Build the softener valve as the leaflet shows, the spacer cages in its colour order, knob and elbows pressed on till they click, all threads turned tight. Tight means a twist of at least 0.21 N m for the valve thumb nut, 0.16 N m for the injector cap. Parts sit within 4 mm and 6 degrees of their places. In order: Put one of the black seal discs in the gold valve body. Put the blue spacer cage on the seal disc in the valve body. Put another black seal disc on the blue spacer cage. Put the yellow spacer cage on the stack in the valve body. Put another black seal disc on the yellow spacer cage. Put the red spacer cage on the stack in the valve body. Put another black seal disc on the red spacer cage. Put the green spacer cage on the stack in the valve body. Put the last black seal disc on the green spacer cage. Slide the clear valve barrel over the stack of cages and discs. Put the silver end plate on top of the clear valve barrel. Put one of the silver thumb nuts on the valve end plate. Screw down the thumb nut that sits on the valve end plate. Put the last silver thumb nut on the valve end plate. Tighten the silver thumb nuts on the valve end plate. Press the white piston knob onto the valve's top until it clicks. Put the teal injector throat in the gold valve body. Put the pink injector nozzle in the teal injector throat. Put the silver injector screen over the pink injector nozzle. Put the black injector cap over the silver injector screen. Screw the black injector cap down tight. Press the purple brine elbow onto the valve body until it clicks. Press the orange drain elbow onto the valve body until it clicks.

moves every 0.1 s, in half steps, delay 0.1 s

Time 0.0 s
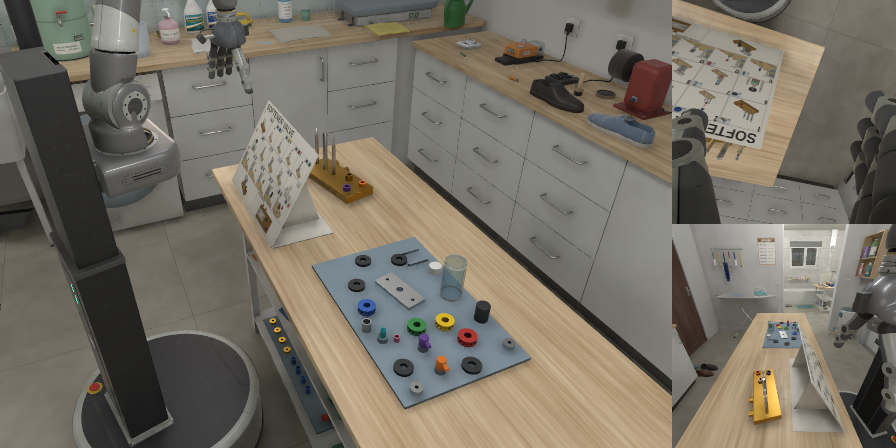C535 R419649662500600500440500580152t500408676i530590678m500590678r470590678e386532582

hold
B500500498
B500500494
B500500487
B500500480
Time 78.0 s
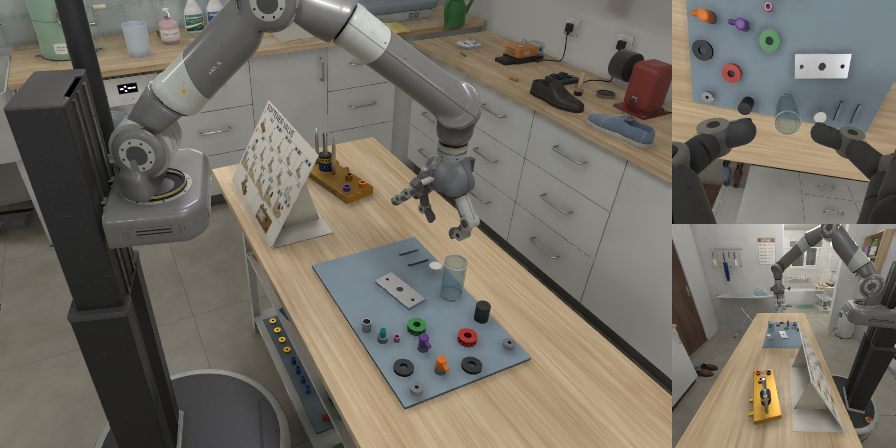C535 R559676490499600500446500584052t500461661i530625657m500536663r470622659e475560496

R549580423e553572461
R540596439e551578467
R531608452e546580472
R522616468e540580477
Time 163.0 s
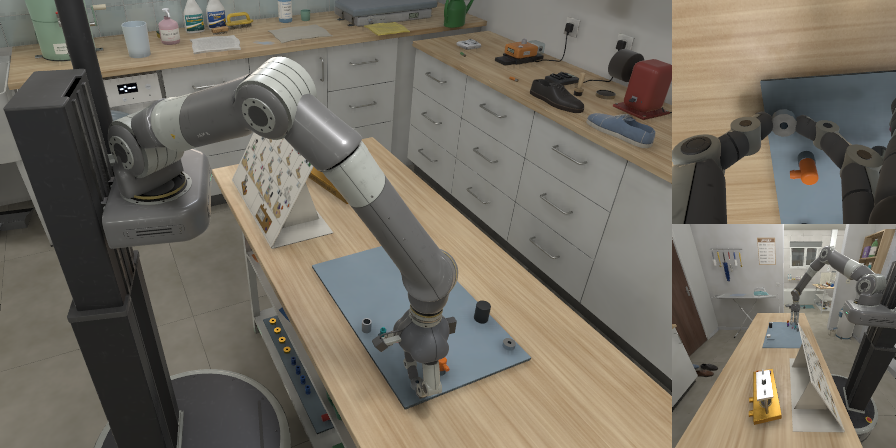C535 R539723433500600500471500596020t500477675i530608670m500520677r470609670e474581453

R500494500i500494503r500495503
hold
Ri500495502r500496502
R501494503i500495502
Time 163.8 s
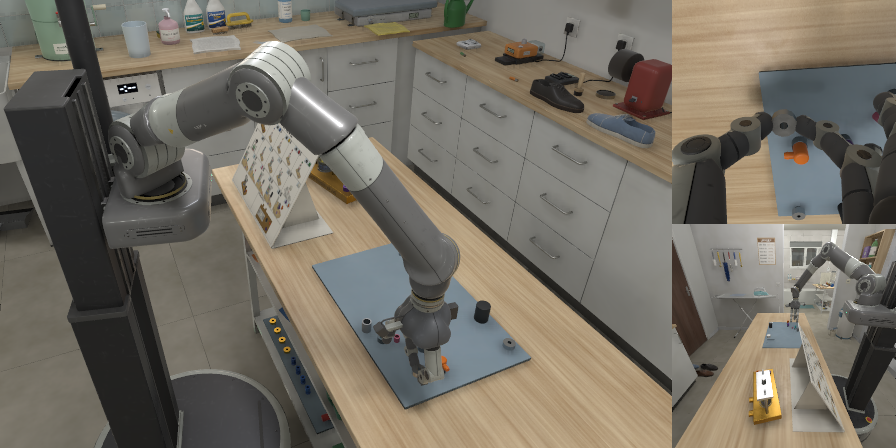C535 R539713437500600500469500595020t500477675i530596676m500520677r470600674e471572457

R509420599499492502500r500496502
R508430607501490503500
R506438611502490501500
R505444613502488501500
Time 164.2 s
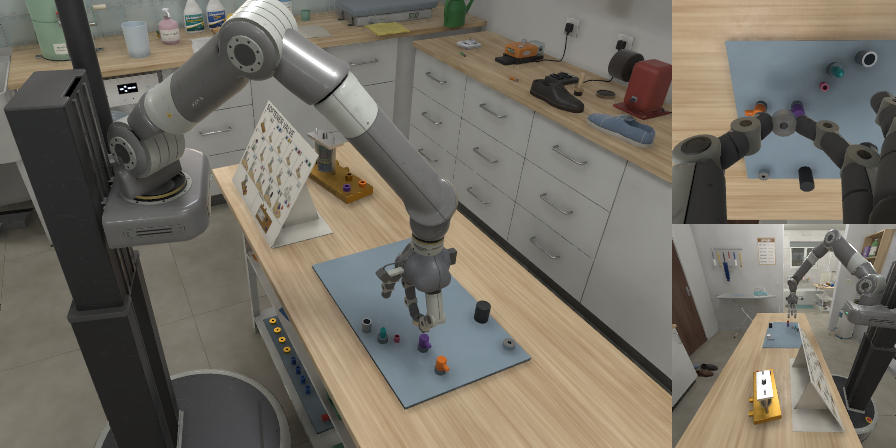C535 R541694462501600500462500593020t500477675i530595676m500520677r470595676e467559469

R508448616499488502500
R509450619499488502500
R509452620502486501500
R508454618502486501500
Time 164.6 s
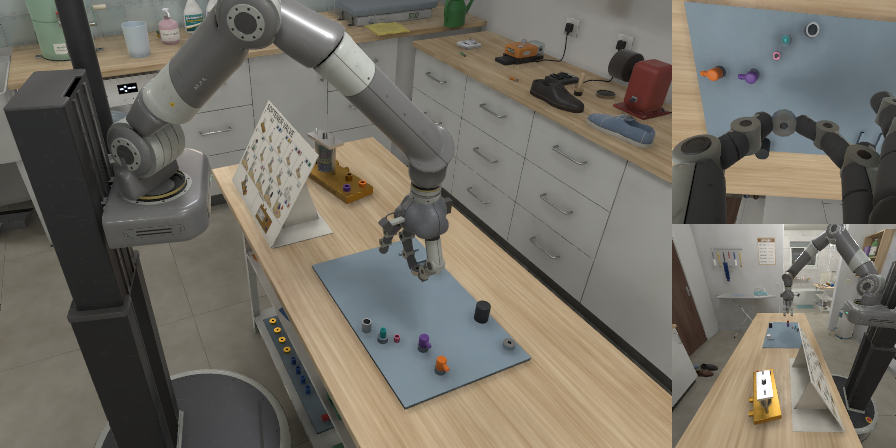C535 R542684485500600500454500589020t500477675i530595676m500520677r470595676e465553481

R508456618502486501500
R507458620500484500500
R502460622499484502500
R497460622501484503500
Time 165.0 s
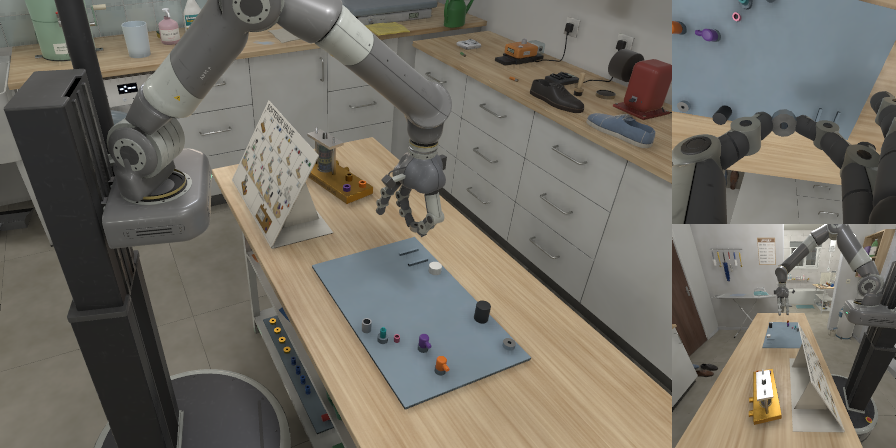C535 R543675512500600500444500583020t500477675i530595676m500520677r470595676e464550492

R496460620502484501500
R490460619500484500500
R485460619500484500500
R483462621502482501500
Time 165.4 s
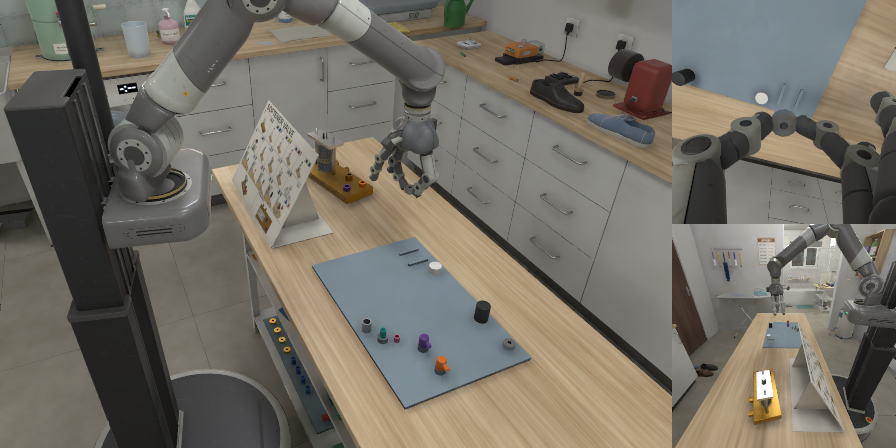C535 R541666539500600500434500576020t500477675i530595676m500520677r470595676e463549502

R479464619502482501500
R474464619500484500500
R468464619500484500500
R466466618500482500500
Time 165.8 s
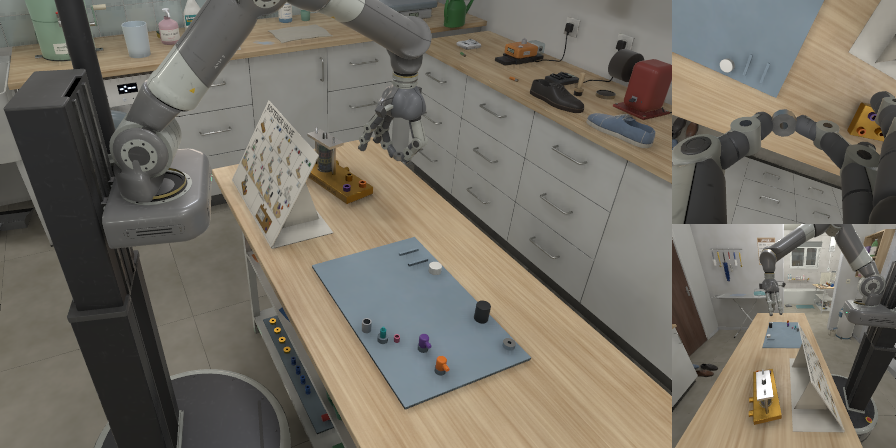C535 R536658565499600500425500566020t500477675i530595676m500520677r470595676e463550513

R463468617500482500500
R459470615502484501500
R453470613502484501500
R452470612501484498500
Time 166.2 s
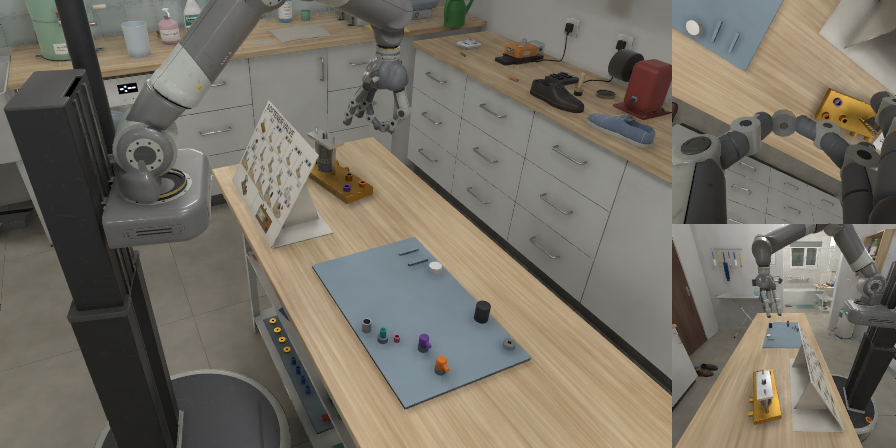C535 R527651591499600500417499556020t500477675i530595676m500520677r470595676e463552524

R447472612501484498500
R443474611500484500500
R440476609500486500500
R438480608502486501500
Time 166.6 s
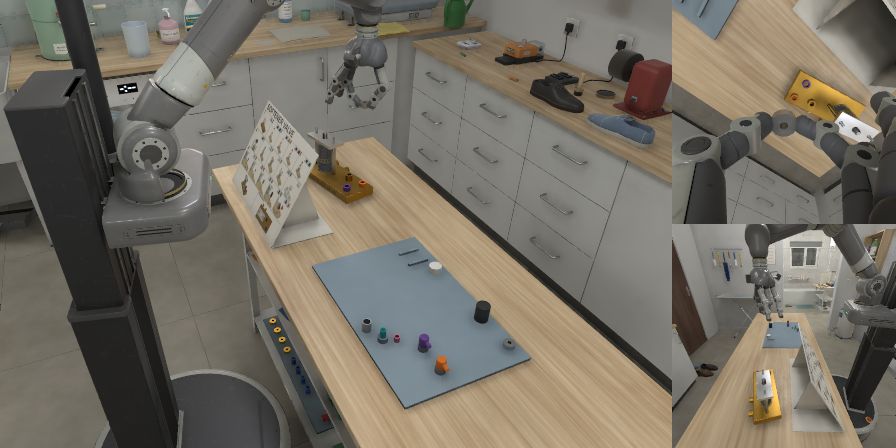C535 R515645616499600500411500545020t500477675i530595676m500520677r470595676e461556538

R438486608502486501500
R438496608500486500500
R437508610500488500500
R438522608503488499500
